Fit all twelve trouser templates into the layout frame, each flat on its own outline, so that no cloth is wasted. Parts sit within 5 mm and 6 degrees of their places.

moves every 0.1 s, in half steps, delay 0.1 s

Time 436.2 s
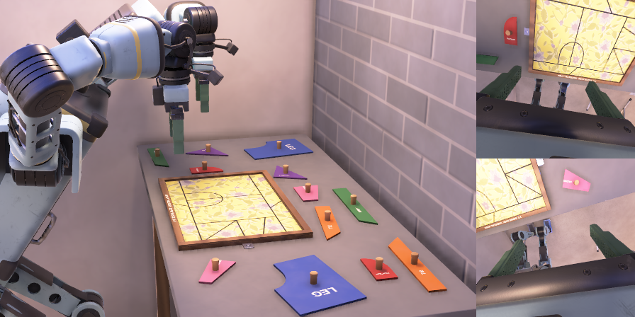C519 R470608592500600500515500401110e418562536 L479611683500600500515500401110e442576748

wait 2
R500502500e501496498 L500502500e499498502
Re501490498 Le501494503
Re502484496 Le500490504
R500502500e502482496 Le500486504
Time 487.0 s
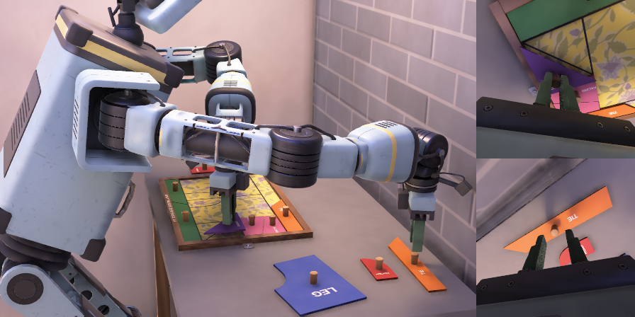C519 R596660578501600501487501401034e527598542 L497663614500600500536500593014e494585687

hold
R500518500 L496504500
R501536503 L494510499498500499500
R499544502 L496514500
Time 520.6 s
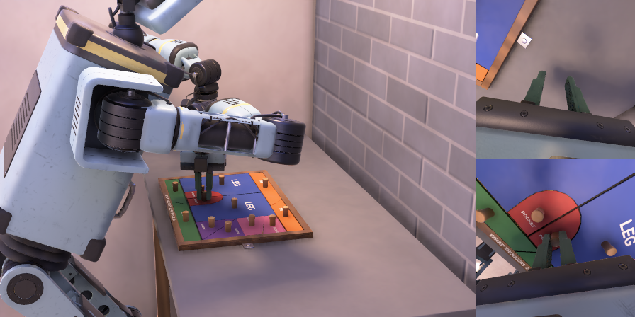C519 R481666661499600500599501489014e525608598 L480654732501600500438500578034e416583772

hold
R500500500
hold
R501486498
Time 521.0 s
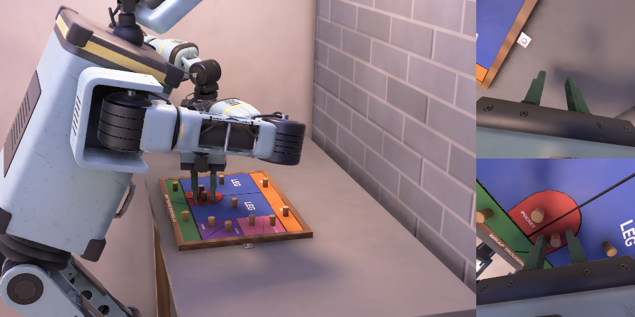C519 R481667661499600500599501489034e525608598 L480654732501600500438500578034e416583772

R502460496
R510444482
R524444456
R535458430
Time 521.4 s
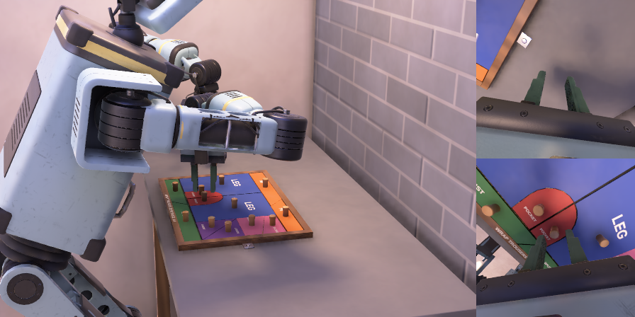C519 R483657656500600500599500489034e528603593 L480654732501600500438500578034e416583772

R545472412e528476401
R547482403e522480385
R547486401e511484378
R549486401e502484374
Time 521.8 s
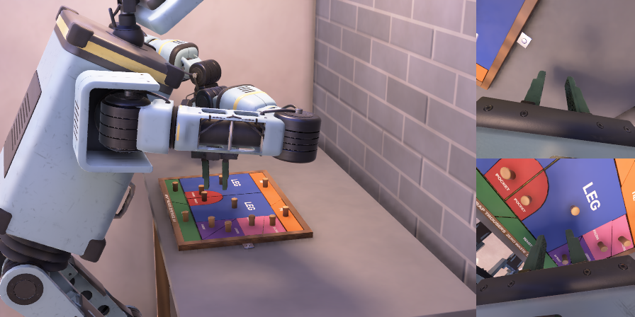C519 R491652639500600501599500489034e532599569 L480654732501600500438500578034e415583772

R549488401
R550488400
R547488401
R549488401
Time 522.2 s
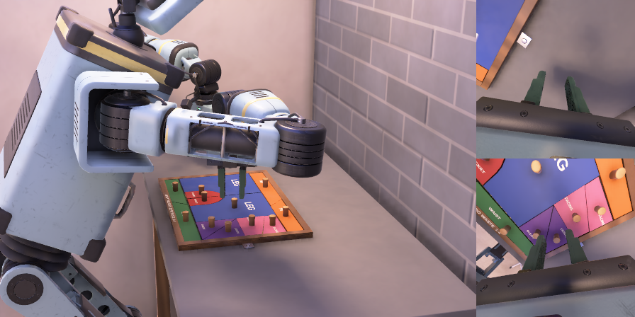C519 R502649617500600501599500489034e527596541 L480654732501600500438500578034e415583772

R549488401
R549488403
R544488408e433482403
R540490419e438482423
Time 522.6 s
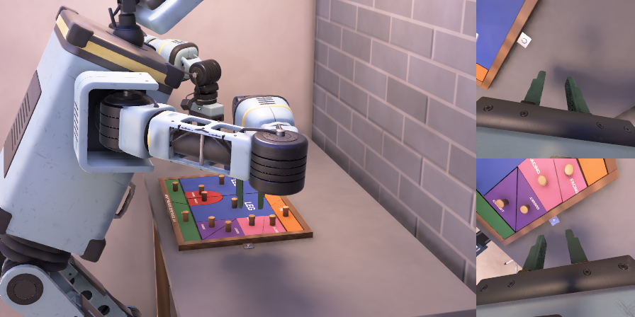C519 R512647597500600501599500489034e514593517 L480654732501600500438500578034e415583772

R535492430
R529492443
R525494452
R516496468
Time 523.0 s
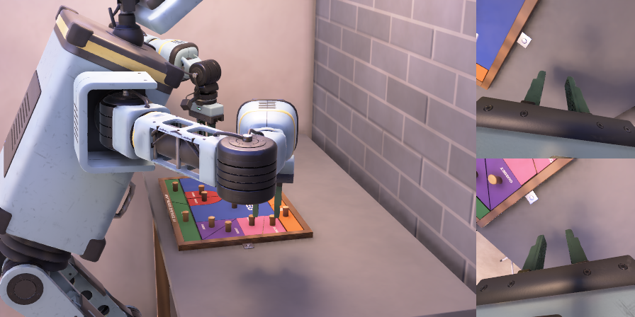C519 R519645582500600501599500489034e503591505 L480654732501600500438500578034e416583772

R508498486
hold
hold
hold
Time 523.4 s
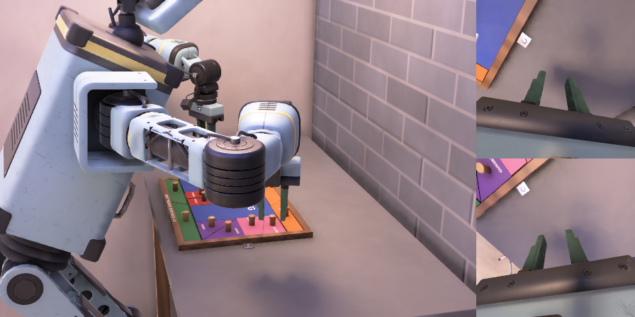C519 R520644579500600500599500489034e502591504 L480654732501600500438500578034e416583772

hold
hold
hold
hold
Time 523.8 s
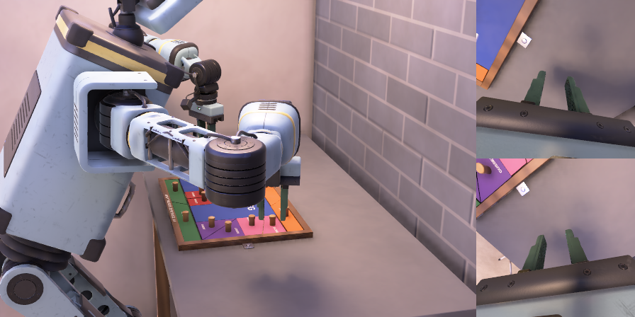C519 R520644579500600500599500489034e502591504 L480654732501600500438500578034e416583772

hold
hold
hold
hold
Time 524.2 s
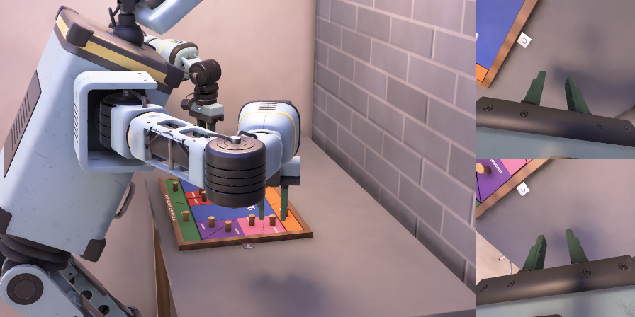C519 R520644579500600500599500489034e502591504 L480654732501600500438500578034e416583772

done
